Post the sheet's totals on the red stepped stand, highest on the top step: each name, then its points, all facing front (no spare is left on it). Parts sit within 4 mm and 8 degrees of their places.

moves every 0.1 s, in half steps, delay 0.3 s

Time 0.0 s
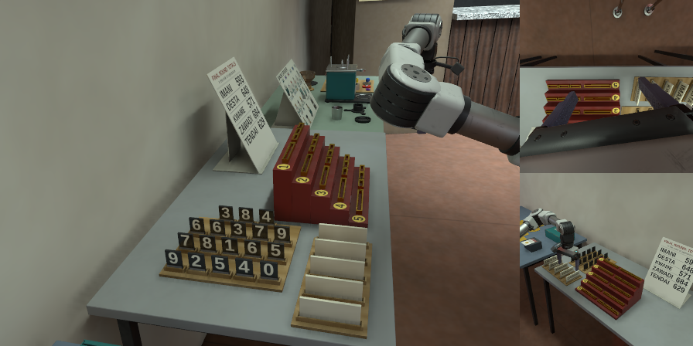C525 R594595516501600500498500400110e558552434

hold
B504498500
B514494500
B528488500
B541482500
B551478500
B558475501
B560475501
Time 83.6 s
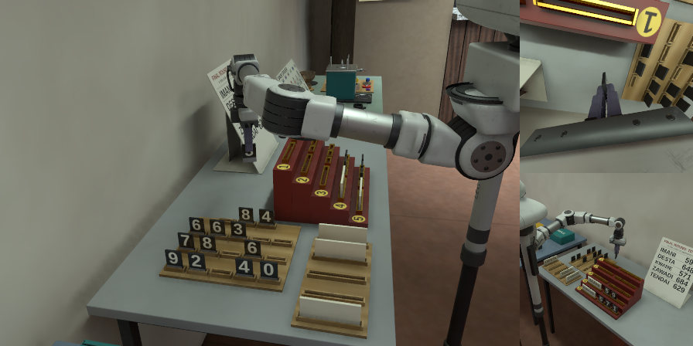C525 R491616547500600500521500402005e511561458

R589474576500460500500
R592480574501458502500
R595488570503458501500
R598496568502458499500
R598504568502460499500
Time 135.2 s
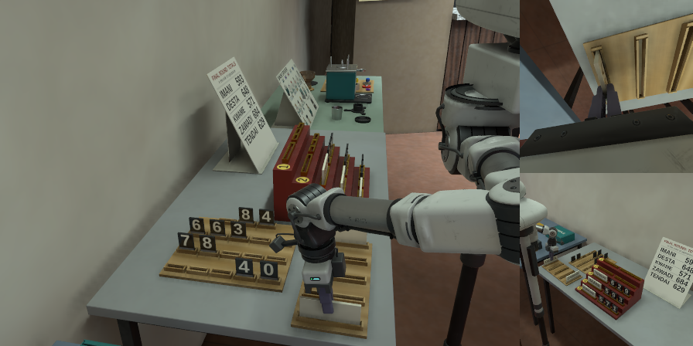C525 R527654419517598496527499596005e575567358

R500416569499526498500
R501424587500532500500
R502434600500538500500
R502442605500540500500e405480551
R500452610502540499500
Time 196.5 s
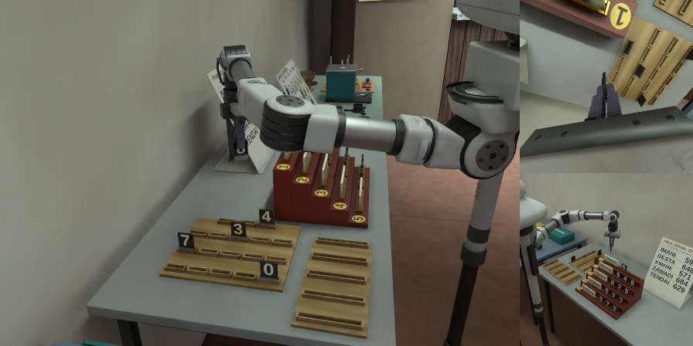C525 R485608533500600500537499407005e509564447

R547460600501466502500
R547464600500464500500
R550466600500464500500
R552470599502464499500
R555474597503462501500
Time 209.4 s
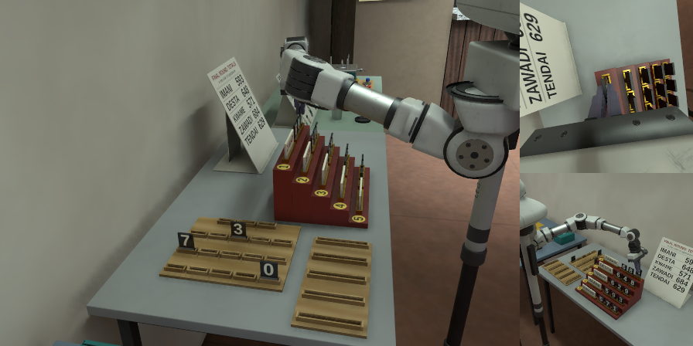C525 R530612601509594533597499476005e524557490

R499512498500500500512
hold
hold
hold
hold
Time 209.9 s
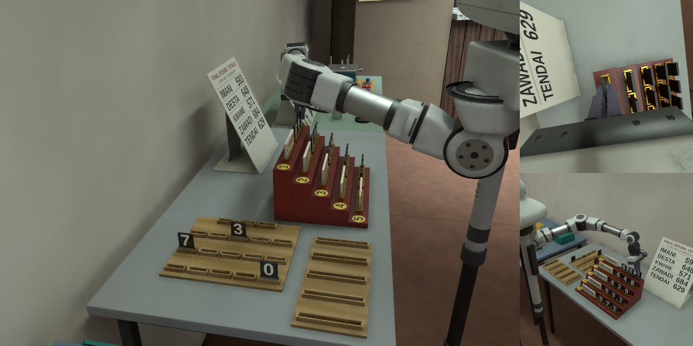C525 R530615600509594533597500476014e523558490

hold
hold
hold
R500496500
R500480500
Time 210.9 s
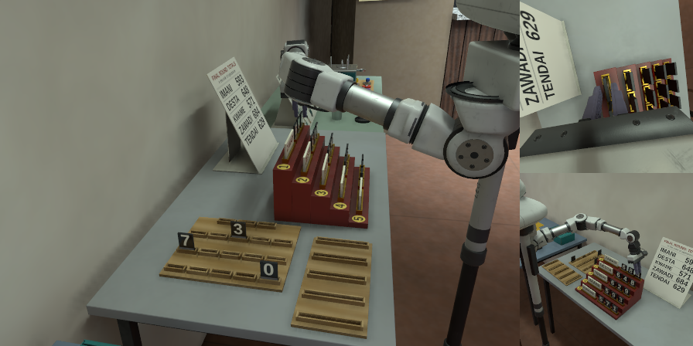C525 R530610600509594533597499476017e524555490

R590474468500500500540e495480480
R598486463500500500540e490500483
R602492461500500500540e490512490
R600494462500500500540
R590496465500500500531e501494497
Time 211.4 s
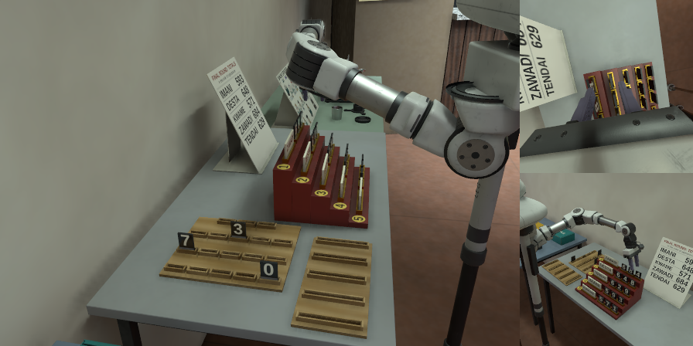C525 R545598595508594533597500476057e524549485

R577496470e498510505
R555498480e498516508
R534500487
R515500494
hold
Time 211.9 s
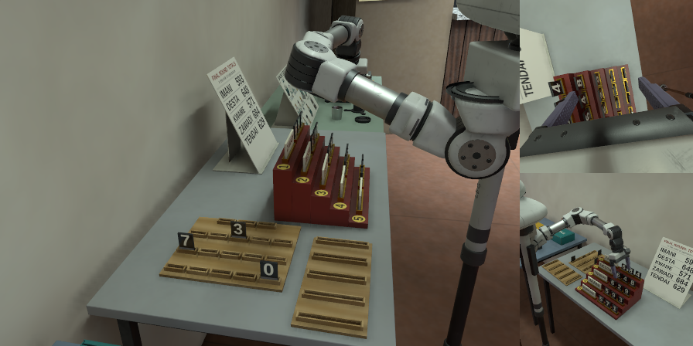C525 R569596586508594534597500477110e523550485

hold
hold
hold
hold
hold
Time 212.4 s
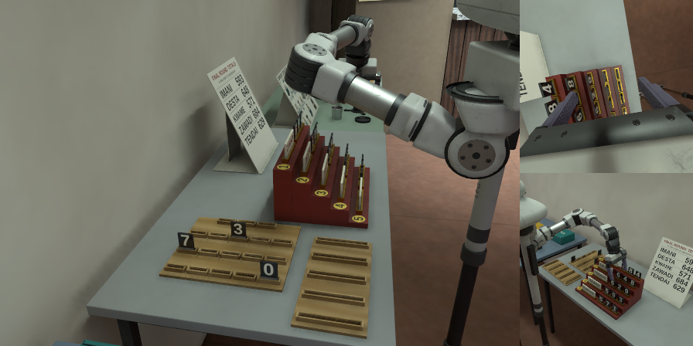C525 R571596585508594533597500476110e524550485

hold
hold
hold
hold
hold
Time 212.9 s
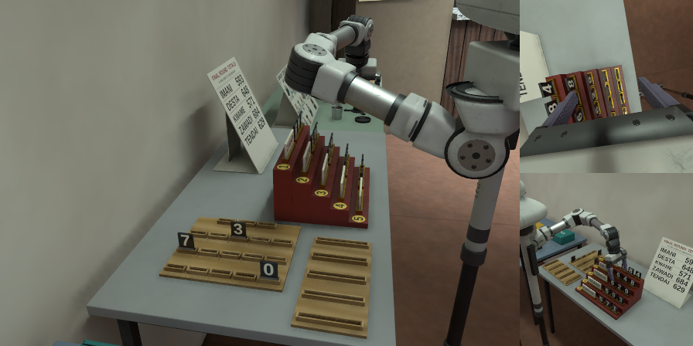C525 R571596585508594533597500476110e524550485

hold
hold
hold
hold
hold
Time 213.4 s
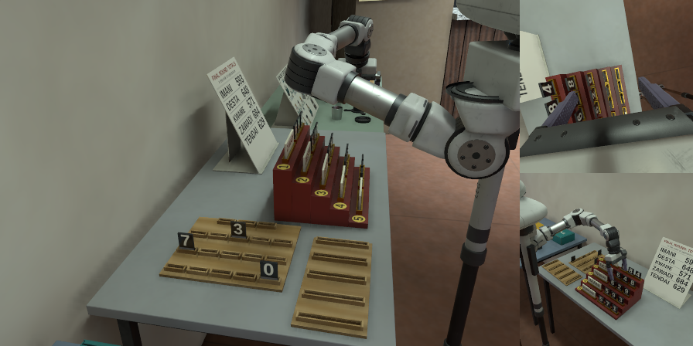C525 R571596585508594533597500476110e524550485

done
